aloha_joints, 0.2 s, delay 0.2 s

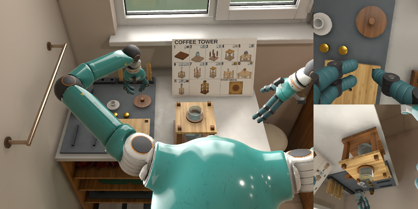R joints 61 87 -21 131 -61 76 79, 328 -171 1134, 14 53 -84, -97 24 0, 126, tips 0 -75 146, 12 74 147, -12 74 147. L joints 95 80 -86 101 -84 75 -40, 495 331 1002, 15 2 -99, 16 -99 1, 18, tips 0 16 144, 12 -18 146, -12 -19 146. Torso joints 484. Base. Camera -471 96 1971, 67 10 -74, 11 -99 -4
[1.658, 1.394, -1.492, 1.757, -1.470, 1.316, -0.696, 0.14, 0.000, 0.016, 0.144, 0.012, -0.018, 0.146, -0.012, -0.019, 0.146, 1.070, 1.511, -0.370, 2.283, -1.061, 1.327, 1.374, 1.00, 0.000, -0.075, 0.146, 0.012, 0.074, 0.147, -0.012, 0.074, 0.147, 0.484, 0.000, 0.000, 0.000]

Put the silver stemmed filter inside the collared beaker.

[1.566, 1.407, -1.520, 1.469, -1.406, 1.272, -1.061, 0.20, 0.000, 0.021, 0.145, 0.012, -0.021, 0.147, -0.012, -0.021, 0.147, 1.068, 1.507, -0.374, 2.281, -1.064, 1.327, 1.373, 1.00, 0.000, -0.075, 0.146, 0.012, 0.074, 0.147, -0.012, 0.074, 0.147, 0.485, 0.000, 0.000, 0.000]
